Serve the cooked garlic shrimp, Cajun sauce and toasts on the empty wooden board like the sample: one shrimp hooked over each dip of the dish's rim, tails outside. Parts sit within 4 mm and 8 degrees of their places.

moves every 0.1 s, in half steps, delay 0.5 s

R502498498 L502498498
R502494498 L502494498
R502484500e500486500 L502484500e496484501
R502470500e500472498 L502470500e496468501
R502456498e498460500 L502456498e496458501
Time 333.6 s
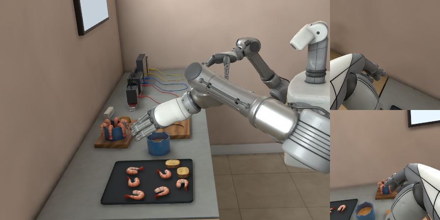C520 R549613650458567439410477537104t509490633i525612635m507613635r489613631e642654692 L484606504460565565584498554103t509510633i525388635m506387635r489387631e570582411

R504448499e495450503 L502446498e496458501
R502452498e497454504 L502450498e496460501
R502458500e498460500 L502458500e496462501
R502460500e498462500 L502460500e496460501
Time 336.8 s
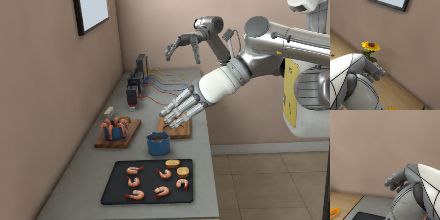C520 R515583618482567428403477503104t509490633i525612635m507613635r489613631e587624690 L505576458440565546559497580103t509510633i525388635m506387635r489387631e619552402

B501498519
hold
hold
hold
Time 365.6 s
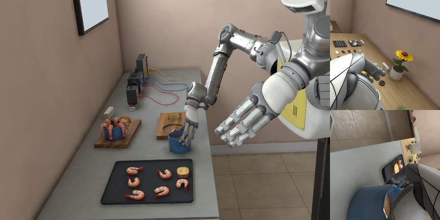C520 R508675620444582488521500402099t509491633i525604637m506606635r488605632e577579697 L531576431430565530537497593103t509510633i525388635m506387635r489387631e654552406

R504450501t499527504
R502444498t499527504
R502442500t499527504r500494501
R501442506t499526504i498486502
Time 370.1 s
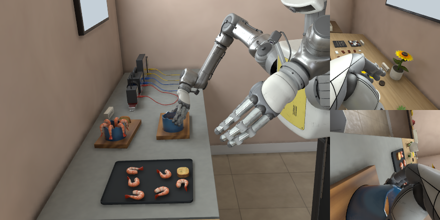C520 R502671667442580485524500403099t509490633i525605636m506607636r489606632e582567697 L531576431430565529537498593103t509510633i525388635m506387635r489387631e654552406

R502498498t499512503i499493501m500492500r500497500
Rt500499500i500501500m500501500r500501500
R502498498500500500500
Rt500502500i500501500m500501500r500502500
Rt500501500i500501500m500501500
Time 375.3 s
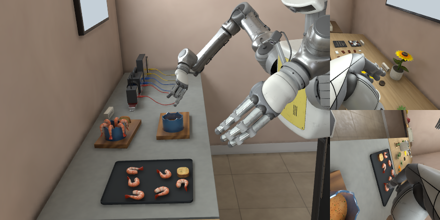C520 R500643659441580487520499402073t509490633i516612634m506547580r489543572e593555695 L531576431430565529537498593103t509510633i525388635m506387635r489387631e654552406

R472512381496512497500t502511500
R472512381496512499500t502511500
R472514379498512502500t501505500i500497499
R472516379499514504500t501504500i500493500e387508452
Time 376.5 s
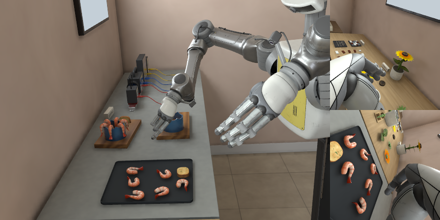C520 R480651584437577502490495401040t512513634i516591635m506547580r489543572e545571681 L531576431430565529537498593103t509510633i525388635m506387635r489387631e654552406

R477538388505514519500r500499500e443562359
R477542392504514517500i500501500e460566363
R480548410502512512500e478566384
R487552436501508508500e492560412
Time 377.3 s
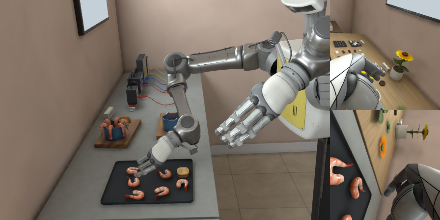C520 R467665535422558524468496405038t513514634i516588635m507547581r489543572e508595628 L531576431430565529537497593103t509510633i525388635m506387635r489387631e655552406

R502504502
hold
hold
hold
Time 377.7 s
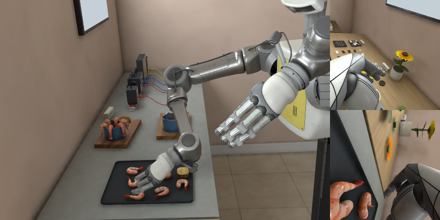C520 R466675528422556527464496407038t512513634i516588635m507547581r489543571e508605616 L531576431430565530537497593103t509510633i525388635m506387635r489387631e655552406

hold
R501498504
hold
R501498504
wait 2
R502508502
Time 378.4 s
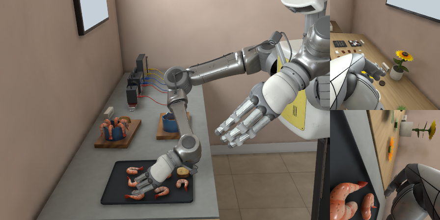C520 R465676528422556527465496407038t512513634i516588635m507547581r489543571e508607615 L531576431430565530537497593103t509510633i525388635m506387635r489387631e655552406

R502518502
R502522502
R502520502e501508492
R505514511e500502498
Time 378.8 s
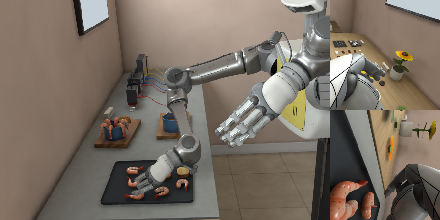C520 R465676528422556527465496407038t512513634i516588635m507547581r489543571e508607616 L531576431430565530537497593103t509510633i525388635m506387635r489387631e655552406

R506504517e503504510
R506502517e502504512
R505506511
R503508506
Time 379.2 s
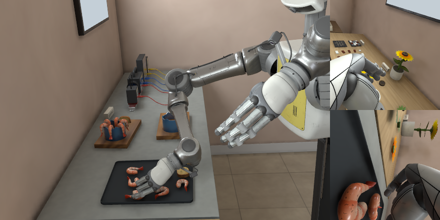C520 R465680528422556527465496407038t512513634i516588635m507547581r489543571e509609616 L531576431430565530537497593103t509510633i525388635m506387635r489387631e655552406

R502508502
R502504502
Ri501498500
Ri500498500
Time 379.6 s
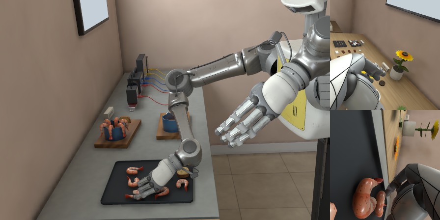C520 R466682531422556527465496407038t512513634i516589635m507547581r489543571e509610617 L531576431430565530537497593103t509510633i525388635m506387635r489387631e655552406

Rt501503500i500495500
Ri500495500
Ri500495500
Rt500502500i500495500
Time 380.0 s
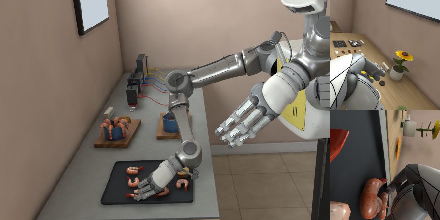C520 R466684531422556527465496407038t512513634i516589635m507547581r489543571e509611617 L531576431430565530537497593103t509510633i525388635m506387635r489387631e655552406

Rt500502500i500495500
Rt500502500i500495500
Rt501503500i500495500
Rt501504500i500495500
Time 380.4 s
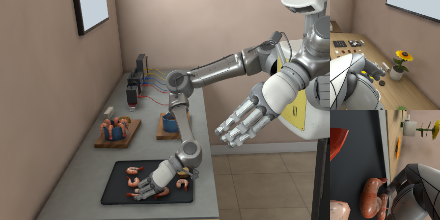C520 R466684531422556527465496407034t513516634i516584635m507547581r489543571e509611617 L531576431430565530537497593103t509510633i525388635m506387635r489387631e655552406

Ri500495500
Rt500499500i500499500
Rt500503500i500495499m500500499r500500499
Rt500505500m500500497r500500497
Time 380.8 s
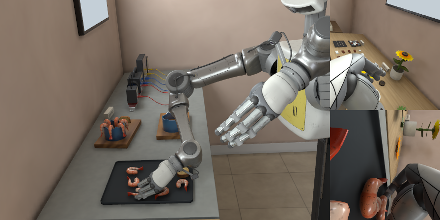C520 R466684531422556527465496407029t513518634i516579636m507547580r489543571e509611617 L531576431430565530537497593103t509510633i525388635m506387635r489387631e655552406

Rt500506500i500494499m500500496
Rt500506499r500500497
Rt500506499i500494499m500500497r500500497
Rt500506499i501494499m500500497
Rt500506499m500500497r500501498
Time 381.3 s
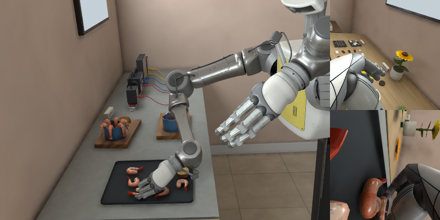C520 R466684531422556527465496407027t513519634i516577636m507547580r489543571e509611617 L531576431430565530537497593103t509510633i525388635m506387635r489387631e655552406

R502490502
R502482502
R502470502t500505499m500501499r500501499
R502460502
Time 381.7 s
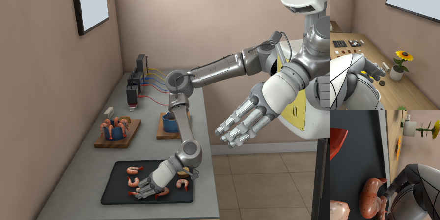C520 R466684531422556527465496407025t514520634i516575635m507547576r489543568e509611617 L531576431430565530537497593103t509510633i525388635m506387635r489387631e655552406

R502444502e491460505
R503434508500500498500e490448511
R504434529497504494500e496448532
R509442552492508487500e504450559
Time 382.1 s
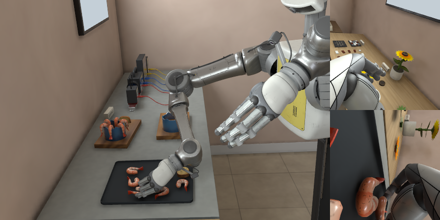C520 R466682531422556527465496407024t514521634i517575635m507547573r489544566e509610618 L531576431430565530537497593103t509510633i525388635m506387635r489387631e655552406

R511448580486510484500e516456587
R514454605480512483500e532462616
R516462617476512485500e550474632
R518466622471510488500e566478634
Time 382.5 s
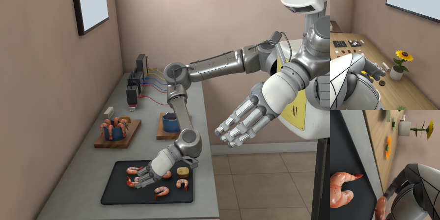C520 R466671532422556527465496407025t514520634i517575635m507548572r489545565e508602620 L531576431430565530537497593103t509510633i525388635m506387635r489387631e655552406

R517472624469510490500e584484637
R517474624469508490500e597482631
R519476626467506489500e612474625
R519478626468506485500t500506499i500495499e622468612
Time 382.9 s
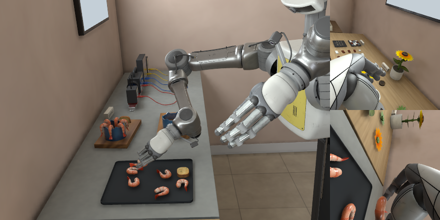C520 R469660548431567526458491410025t514520634i517575635m507548572r489545565e511592639 L531576431430565530537497593103t509510633i525388635m506387635r489387631e655552406

R517480626469504479500t500506499e624458594
R513484623467504473500t500506499
R512484619470506468500t500505500
R510486615473506462500t500505500
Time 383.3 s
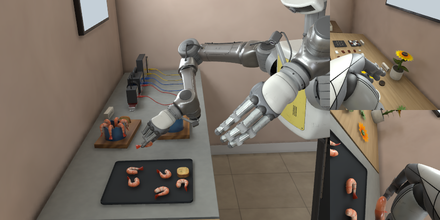C520 R473654573438578514450475417025t514520634i517575635m507548572r489545565e529587668 L531576431430565530537497593103t509510633i525388635m506387635r489387631e655552406

R511488611474506458500t500506499
R511490611474508456500t500506499
R511490611474510456500t500506499
R511492611474512456500t499505499
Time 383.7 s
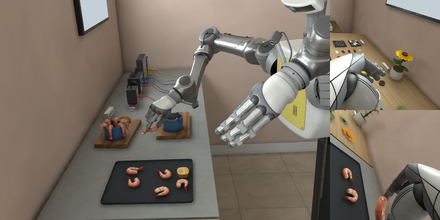C520 R477649599451587496443464426025t514520634i516575635m507548572r489545565e556579689 L531576431430565530537497593103t509510633i525388635m506387635r489387631e655552406

R513494613474514458500t499505499
R513498613471514460500t499506499
R515506607472514466500t499506499
R515514593475512474500t499506499
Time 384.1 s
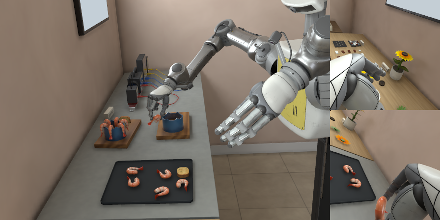C520 R480647620474595481431468435025t514520634i516575635m507548572r489545565e574573696 L531576431430565530537497593103t509510633i525388635m506387635r489387631e655552406

R511524568482508485500t499506499
R508532544489506492500t499506499
R506536517495504495500t499506499i501495499
R504532503t499506499
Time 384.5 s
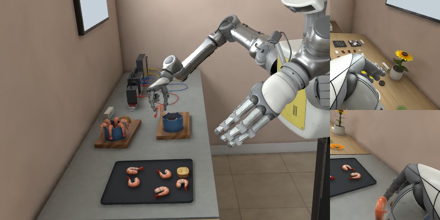C520 R484646647505591459415482450025t514520634i516575635m507548572r489545565e578569696 L531576431430565530537497593103t509510633i525388635m506387635r489387631e654552406

R502518498t499506499
R502506498t499505499
Rt499505499
Rt499506499
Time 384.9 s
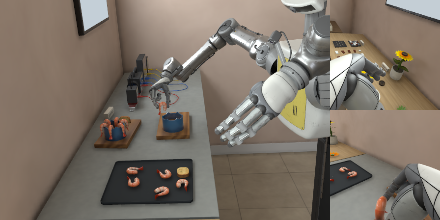C520 R487650662513583445410487458025t514520634i516575635m507548572r489545565e577573697 L531576431430565530537498593103t509510633i525388635m506387635r489387631e654552406

Rt499506499
Rt499506499
R503496496t499506499
Rt499506499
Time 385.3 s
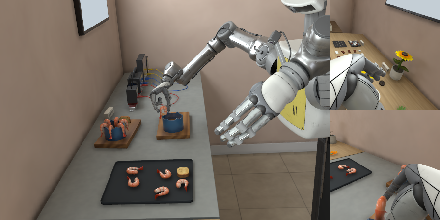C520 R487655663514582444410487459025t514520634i517575635m507548572r489545565e576576697 L530576431430565530537498593103t509510633i525388635m506387635r489387631e654552406

R503496496t499506499
Rt499506499
Rt499506499
Rt499506499
R502504500500500502500t499506499
R504514503497500506500t499506499
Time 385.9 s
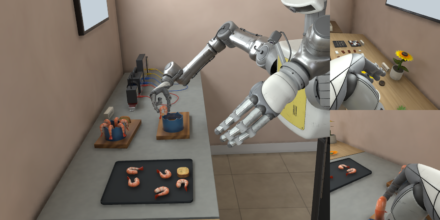C520 R487655662514582445410487459025t514520634i517574635m507548572r489545565e576576697 L531576431430565529537498593103t509510633i525388635m506387635r489387631e654552406

R504524503495500507500t499506499
R504530503497500506500t499506499
R502532500t499506499
R502528498500500502500t499506499
R502524498t498506499
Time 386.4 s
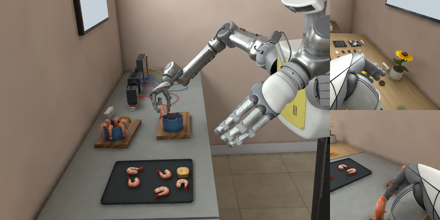C520 R487655662513582445410487459025t514520634i517574635m507548572r489545565e576576697 L531576431430565530537498593103t509510633i525388635m506387635r489387631e654552406

R502518498t498506499
R502512500t498506499
R502508500t498506499
R502504498t499503500i500498500
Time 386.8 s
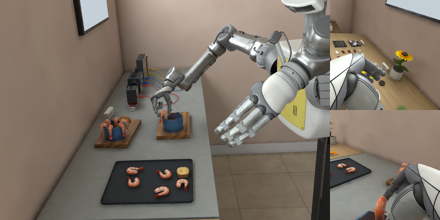C520 R487662663510581443410483459025t514520634i517575635m507548572r489545565e576581697 L531576431430565530537498593103t509510633i525388635m506387635r489387631e654552406

R502502498t500501500i500499500
Rt500499500i500501500
hold
Rt500499500i500501500
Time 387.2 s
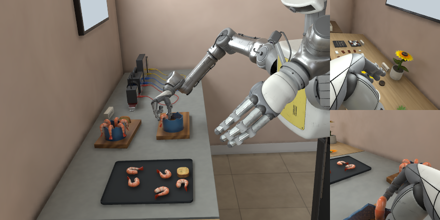C520 R487666663510581443411482459025t514520634i517574635m507548572r489545565e575584697 L531576431430565530537498593103t509510633i525388635m506387635r489387631e654552406

Rt500499500i500501500
Rt499495500i500505500
Rt499493500i500511500m500499504r500499503
Ri500509500m500499506r500499505
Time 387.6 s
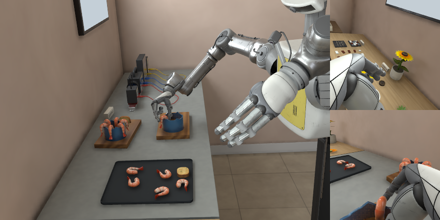C520 R487667662510581443411482459026t514520634i516576636m507548572r489545565e575585697 L531576431430565530537498593103t509510633i525388635m506387635r489387631e654552406

Rt500498500i500506500r500499505
Rt500501500m500500504
Rr500500502
hold
hold
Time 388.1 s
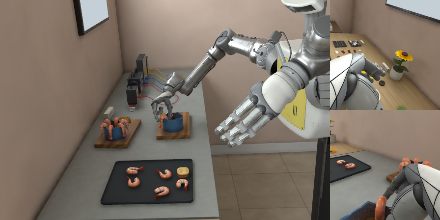C520 R487667663510581443410482459033t513515634i516581636m507548573r489545565e575585697 L531576431430565530537498593103t509510633i525388635m506387635r489387631e654552406

hold
R504490501
R506480501
R506468499
R504458499
R501448494500498500500
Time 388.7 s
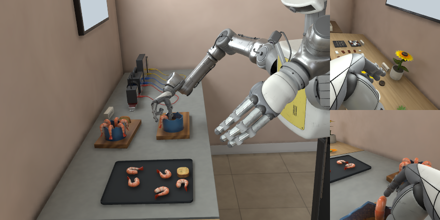C520 R487667663510581443410482459037t513514634i516587636m507547580r489544571e575585697 L531576431430565530537498593103t509510633i525388635m506387635r489387631e654552406

R496446483500496500500t500499500i500501500
R485456460504494503500
R477468432507490507500
R468480407516488516500
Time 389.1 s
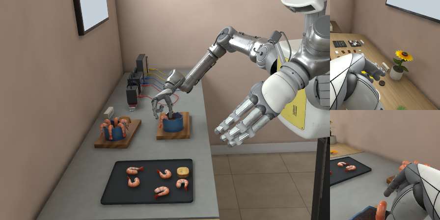C520 R488662663510581443410482459037t513514634i516587636m507547580r489544571e576582697 L531576431430565529537498593103t509510633i525388635m506387635r489387631e654552406

R463490388523490525500
R462496378528490530500
R461500373528490530500
R459506375524488519500
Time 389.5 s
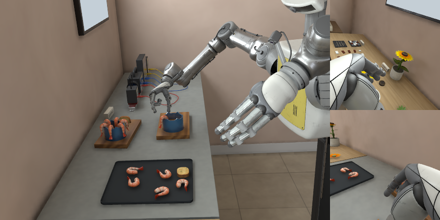C520 R485653657511583445412482456038t513513634i516588636m507547580r489544571e577577697 L531576431430565529537498593103t509510633i525388635m506387635r489387631e654552406

R456510377518484504500
R452514380508478485500
R451518384500472470500
R452520392493470461500
